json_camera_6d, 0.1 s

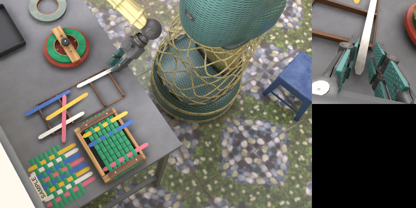R -177 -167 1851, -68 60 41, -52 -80 31, 27. Base. Camera 1684, 7 -39 -92
{"arm": {"position": [-0.177, -0.167, 1.851], "rotation": [-0.515, -0.002, -0.857, -0.516, -0.798, 0.312], "gripper": 0.027}, "base": [0.000, 0.000, 0.000]}

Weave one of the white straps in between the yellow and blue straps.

{"arm": {"position": [-0.176, -0.167, 1.851], "rotation": [-0.516, -0.001, -0.857, -0.516, -0.798, 0.312], "gripper": 0.013}, "base": [0.000, 0.000, 0.000]}
